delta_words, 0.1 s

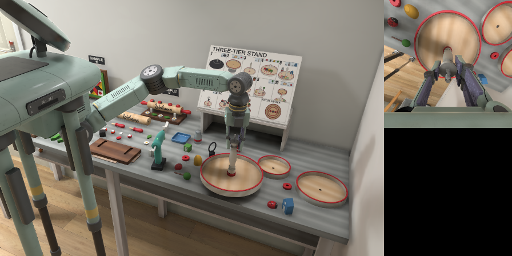R 171 627 996, 0 100 0, 100 0 2, 31. Base. Camera 816, 1 49 87, 100 -1 0

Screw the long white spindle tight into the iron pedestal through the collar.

R down 1 cw 28 close 2 B500500500
